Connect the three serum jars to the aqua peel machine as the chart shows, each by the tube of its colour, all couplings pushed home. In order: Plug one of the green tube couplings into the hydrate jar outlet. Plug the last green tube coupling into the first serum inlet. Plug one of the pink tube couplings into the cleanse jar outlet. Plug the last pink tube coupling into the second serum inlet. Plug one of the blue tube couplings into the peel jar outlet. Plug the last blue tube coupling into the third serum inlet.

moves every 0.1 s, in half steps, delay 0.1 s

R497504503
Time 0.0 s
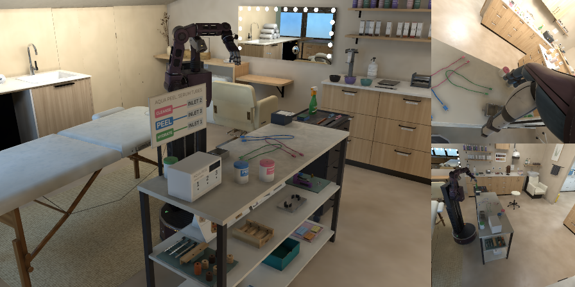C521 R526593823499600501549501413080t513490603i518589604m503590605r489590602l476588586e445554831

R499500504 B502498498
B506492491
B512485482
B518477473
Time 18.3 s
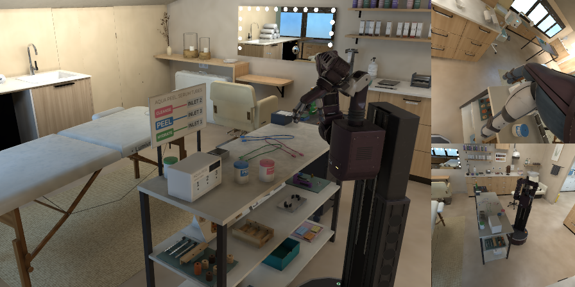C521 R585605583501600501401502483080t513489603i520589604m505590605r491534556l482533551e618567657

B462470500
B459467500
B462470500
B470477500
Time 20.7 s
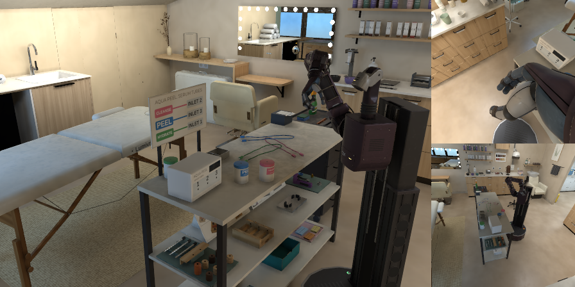C521 R598601622542562434414550492029t513518605i520559605m505561605r491534556l482532550e614581720

R478508555456526448500t500502500i500499500m500499500r500501500
R476512556456526448500r500501500
R475514558458526446500m500501501r500500501
R475514558459526444500i500501500
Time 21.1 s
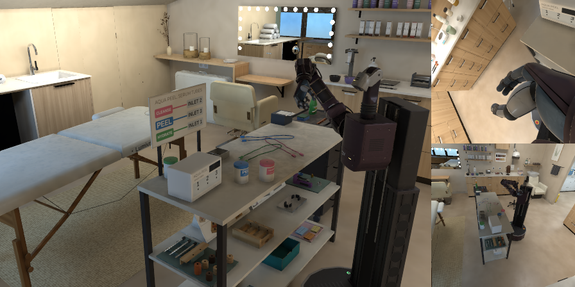C521 R594602633543522412435574486025t513521604i520557605m505559605r492534555l482532550e611596737

R477516561461526445500
R477518561461526443500e524580569
R477520561461526443500e532578562
R477520561461524443500
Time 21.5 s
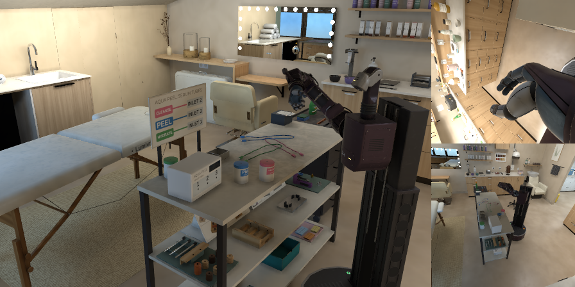C521 R588604645527482405464589472025t513520605i520558605m505558605r492534556l482532550e615612751

R477520561463524443500
R476524562463524441500
R476524562463524441500
R476526562463524441500
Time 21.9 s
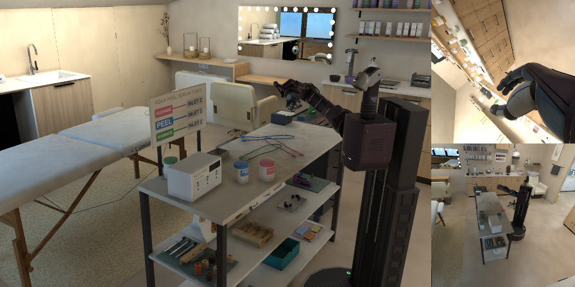C521 R582607658497452412494588452025t513520605i520558605m505558605r492534556l482532550e623628760

R477526561463522441500
R477526561462522441500
R476526562462522441500
R476528562462522441500
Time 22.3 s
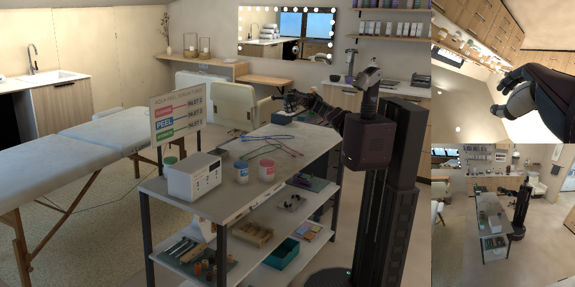C521 R576612671462440430517570430025t513520605i520558605m505558605r492534556l482532550e634643765

R474530562461522443500
R474530562461522443500
R472530564459524442500e555542501
R472532564459524442500e551532499
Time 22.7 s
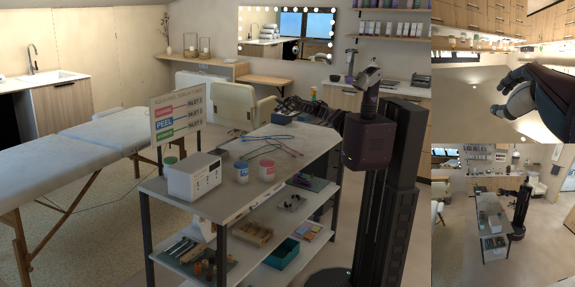C521 R570618685429446454528538412025t513520605i520558605m505558605r492534556l482532550e645652766

R473534562459522444500
R473536562459522444500
R471536561459524444500
R471538561456526446500
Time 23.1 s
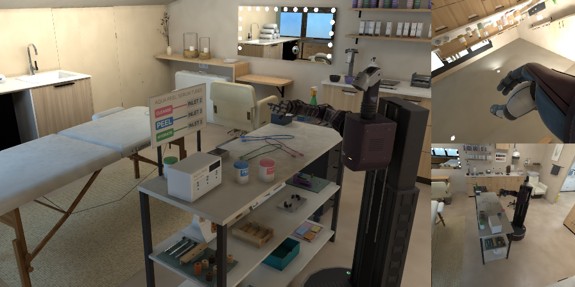C521 R563627700405473483519497402025t513520605i520558605m505558605r492534556l482532550e654654766

R469538561456526448500
R469540561456528448500
R469544561456528448500
R469546561454530449500
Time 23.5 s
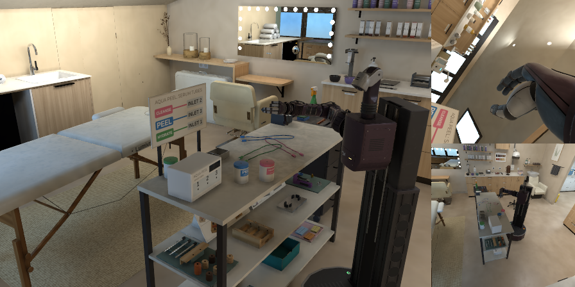C521 R557636714400507504494464407025t513520605i520558605m505558605r492534556l482532550e659649766

R469546559453532451500
R469550559453534453500
R467552558455534454500
R468554556454536455500
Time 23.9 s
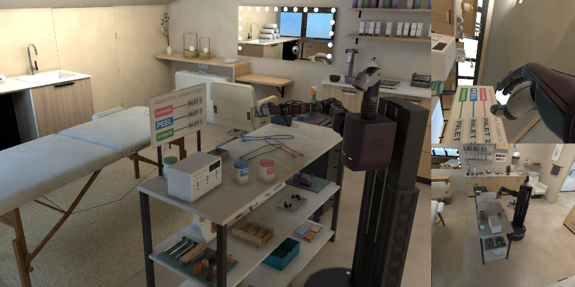C521 R551647727411542517460444427025t513520605i520558605m505558605r492534556l482532550e658644766

R468558556454538455500
R470560555456540458500
R470562553456540458500
R471564551455544460500
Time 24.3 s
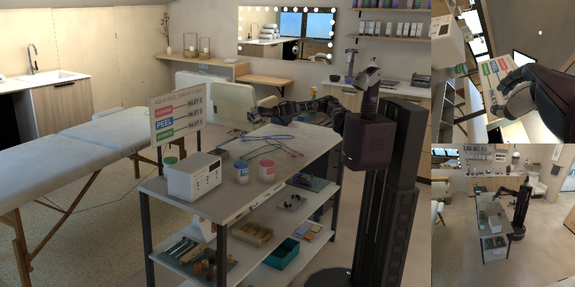C521 R545660738433572520428443461025t513520605i520558605m505558605r492534556l482532550e652642767

R474564546461542463500
R484542529474530476500
hold
R500500498
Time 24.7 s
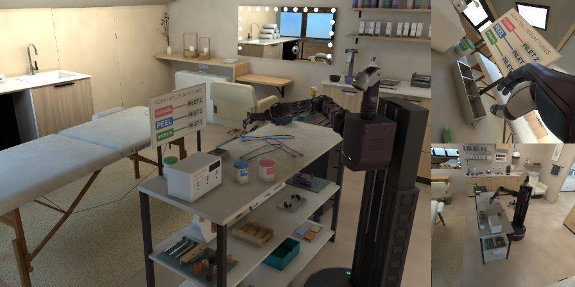C521 R542669745451586516413452487025t513520605i520558605m505558605r492534556l482532550e646642767

R501498496
hold
R494516509491510492500
R484542525478528479500
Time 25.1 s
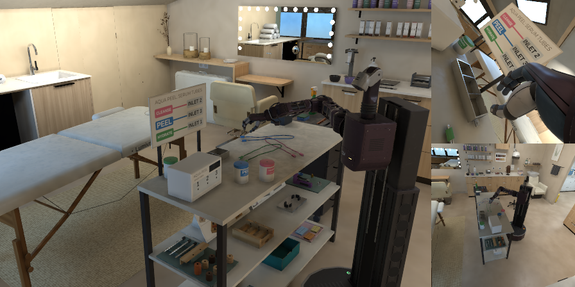C521 R542669745451586516413453488025t513520605i520558605m505558605r492534556l482532550e645642767

R476568538466544468500
R473578541463552463500
R478580538465552464500
R481578533470550467500
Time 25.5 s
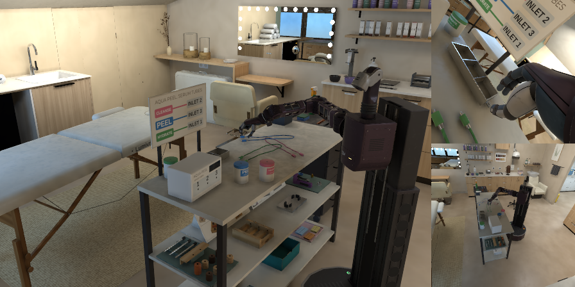C521 R538683752474596506406474523025t513520605i520558605m505558605r492534556l482532550e634643765

R486566528475544472500
R490548520482534478500
R494528511490520488500
R497512503497508495500
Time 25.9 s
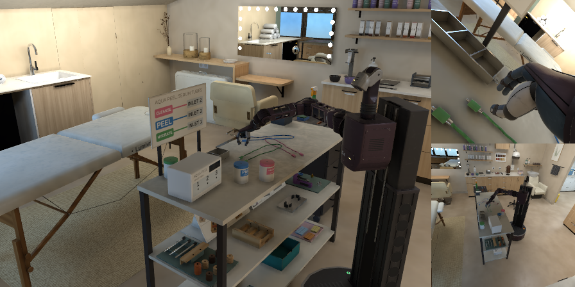C521 R536696757493600494414497552025t513520605i520558605m505558605r492534556l482532550e625644763

hold
R502498498
hold
hold
hold
